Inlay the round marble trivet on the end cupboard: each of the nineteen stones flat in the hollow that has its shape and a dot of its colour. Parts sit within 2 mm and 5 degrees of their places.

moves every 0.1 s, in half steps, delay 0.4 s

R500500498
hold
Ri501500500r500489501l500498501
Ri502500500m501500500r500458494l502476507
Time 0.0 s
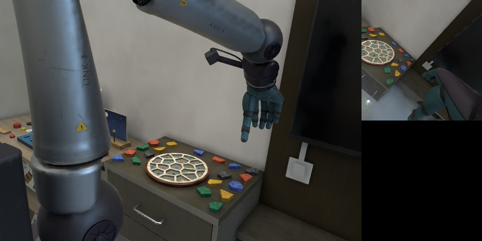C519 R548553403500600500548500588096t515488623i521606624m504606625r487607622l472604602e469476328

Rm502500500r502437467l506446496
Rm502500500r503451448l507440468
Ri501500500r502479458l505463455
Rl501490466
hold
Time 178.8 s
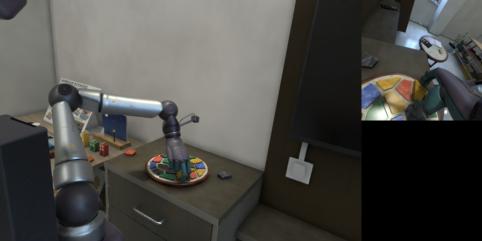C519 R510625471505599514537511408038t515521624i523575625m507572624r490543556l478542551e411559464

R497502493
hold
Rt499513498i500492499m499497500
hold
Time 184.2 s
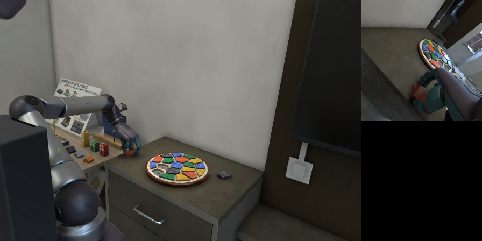C519 R453631523500600500593500463037t515521625i524573626m506572626r490540566l478539560e385567453

R502490498t500514497m500491497r500500497
R502480498r500500497l500500498
R513468510m500492498r500500497l500500498
R530462529500496500500
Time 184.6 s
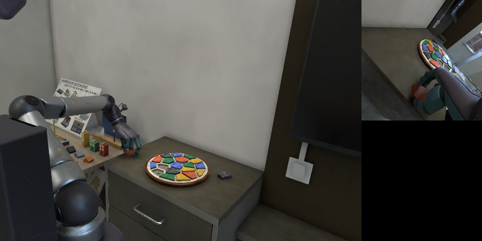C519 R453631523500600500593500463034t516522624i524571625m506572625r490540564l479539557e385567453

R560458552502486500500r500501497l500501498
R592458568504470499500
R619464566506452499500
R633474552508434499500r499501499l500501499e566462517
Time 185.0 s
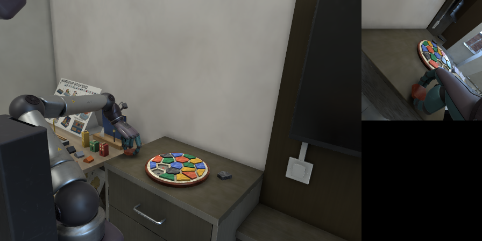C519 R454629523500600500593500463034t515522624i523570625m506572625r490540560l479539554e386567453

R631482530509420497500e564442492
R623490506511414496500
R606494481511412494500r500501499l500501499
R594498459511412494500
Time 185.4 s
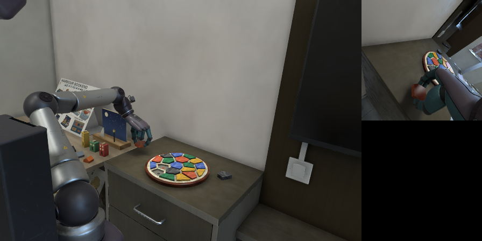C519 R466622533500600501597500476034t515522624i524570625m506572625r490541558l479540553e395565459

R577498438511412492500
R560500419511412492500
R542500406510418491500
R522496402510428491500
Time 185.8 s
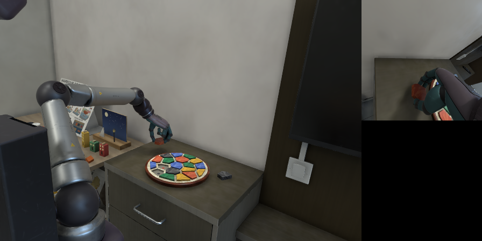C519 R486621537499600505598500521034t515522624i524571625m506572625r490542557l478541552e406553457

R510494402510438491500e599446368
R500494401508444491500
R487496384508448491500
R472496372506452491500
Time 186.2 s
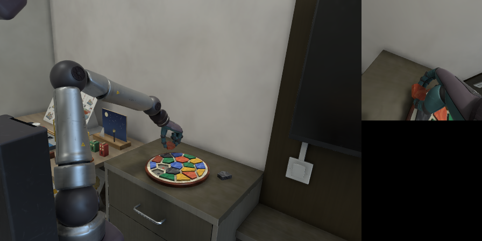C519 R498621526498600509577495564034t515522624i524571625m506572625r490542556l478542551e427535439

R460498376505462493500
R458502398503474494500
R470512436
R483520467
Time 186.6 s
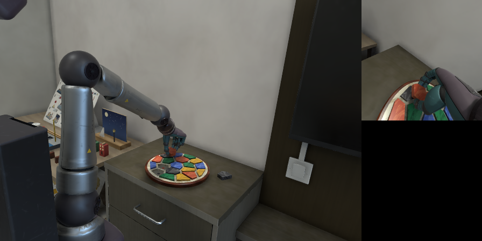C519 R499621510499599513552489585034t515522624i524571625m506572625r490542556l478542551e441527418

R496518489
hold
R500504498
hold
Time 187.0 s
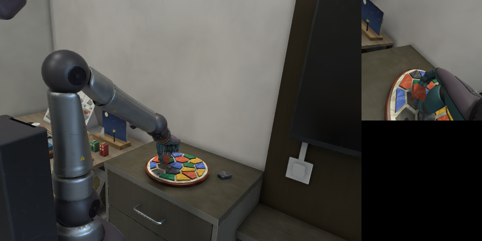C519 R492621493500599516536485592034t515522624i524571625m506572625r490542556l478542551e440526400

hold
hold
R500504500500496498500
R500510500499492494500
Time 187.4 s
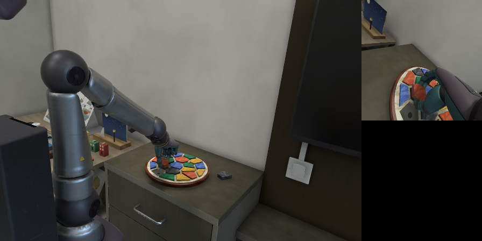C519 R492623491500599516535485592034t515522624i524571625m506572625r490542556l478542551e440526401

R500512500
R500512498
R501506496
R501504494
R501500492
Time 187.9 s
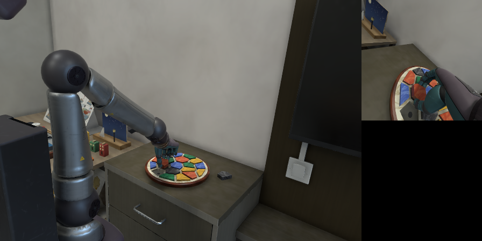C519 R492624491501599515534485593034t515522624i524571625m506572625r490542556l478542551e440526401

R502500490
Rt500513497i500495500m499490497r500501499
hold
hold
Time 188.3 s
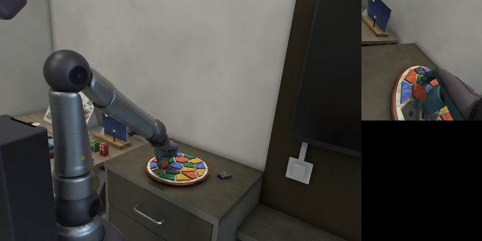C519 R492626491502599515532485594034t515522624i524571625m506572625r490542556l478542551e440526402

hold
Rt500506499i500497499m500495498
R501498496t500499500i500500499m500499500
R501496496t500498500i500502500m500502500
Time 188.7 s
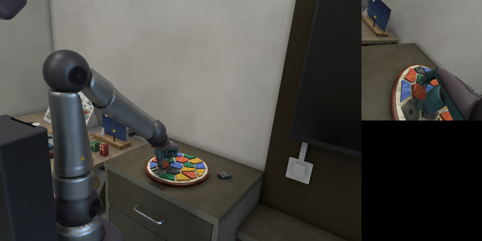C519 R492626490502599515532485594034t515523624i524571625m506572626r490543556l478542551e440526402

R501494496t500496500i500504500m500504500
R502482498t500493500i500507500m500506499r500499502l500499501
R507470507500498500500m500505499r500498506l501498505
R531468533500496500500m500502500r500499504l500499503
R561476563500492500500r500497504l501499505
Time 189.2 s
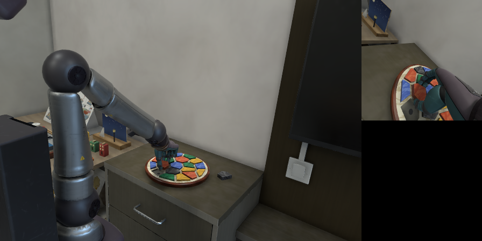C519 R492626490502599515532485594037t515521624i524573625m506574626r490543556l478542551e440526402

R592486584498486498500i499500500r500498504l500499504
R613492591496480497500
R627494588497472495500l500500502
R635496579495464495500r500501501
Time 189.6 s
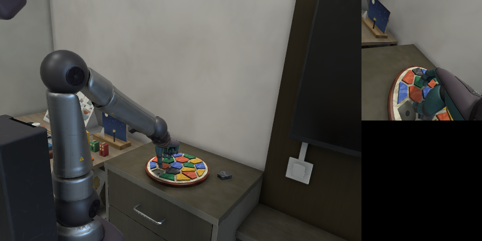C519 R493622491502599515531485594050t515515624i524579625m506580625r490541560l478540554e440526401

R643498568495458495500r500501501l501500501
R647498557493450495500r500501501
R650500537493444495500r500500501
R649498516492436497500r500500501
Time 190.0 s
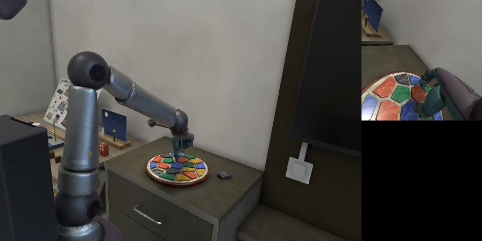C519 R510620505502599513521487597050t515514624i523580625m506579626r490539564l478539558e448528422

R641500483490430496500
R626500448490424496500
R591504405490426498500
R553508375492432499500
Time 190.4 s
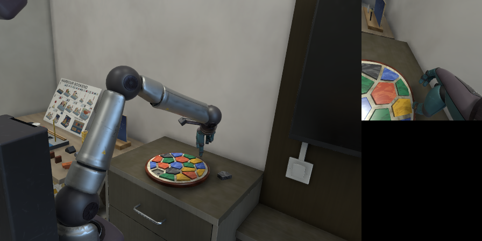C519 R533620516501600509495491599050t515514624i523579625m506579626r490540565l479539559e467540442

R512512368492448501500e533510471
R483516380496466501500e496478473
R469518408496482501500
R468520434
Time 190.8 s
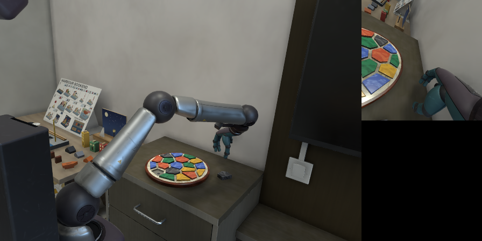C519 R554620510501600504455497589050t515514624i523580625m506579626r490540566l479539559e491557447

R478516464498496500500
R486508484
hold
R496500497
